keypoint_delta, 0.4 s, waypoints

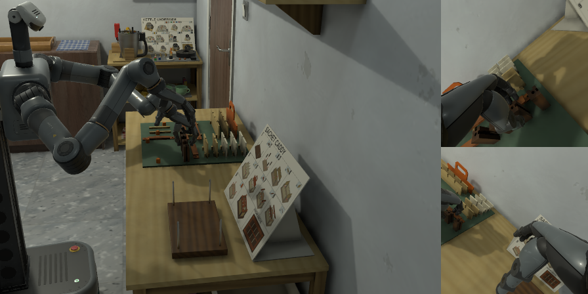R -148 606 1590, 0 100 0, 95 0 30, 96, tips 17 -13 122, 29 106 124, 6 107 125, -18 107 121. L -130 809 1882, 1 100 0, -99 1 -17, 35, tips 17 -21 124, 26 -73 124, 6 -73 124, -13 -40 67. Base. Camera 879, 1 40 92, 100 -2 0

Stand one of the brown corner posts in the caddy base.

R500500500 L500500500510500502490500498t500494500i500504500m500504500r500500500
